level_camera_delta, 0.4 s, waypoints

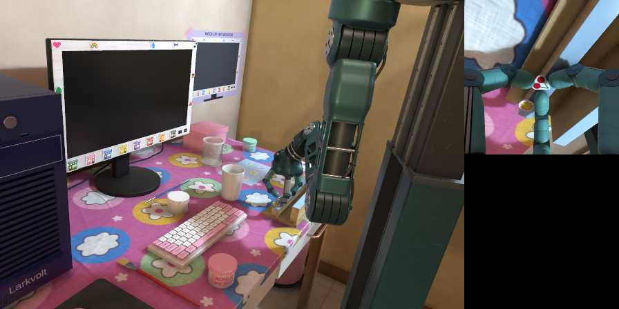R 213 512 982, 0 100 0, 86 0 -50, 20, tips 0 -18 136, 16 9 137, -15 9 136. Base. Camera 548, 4 36 93, 99 -11 0

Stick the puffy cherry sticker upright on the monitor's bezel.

R500501499500500500494t500504500i496497500m503499500 B500500500
